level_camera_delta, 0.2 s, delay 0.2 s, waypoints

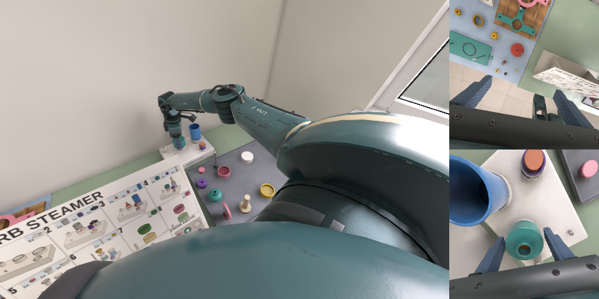R -219 492 536, -2 100 0, 23 0 -97, 68. L -547 144 -32, 0 100 0, 73 0 68, 110. Base. Head -43 46. Camera 578, 0 72 70, 100 0 0

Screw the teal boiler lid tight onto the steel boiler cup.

R499499500501407500500 L500499500 B500500500 E501500
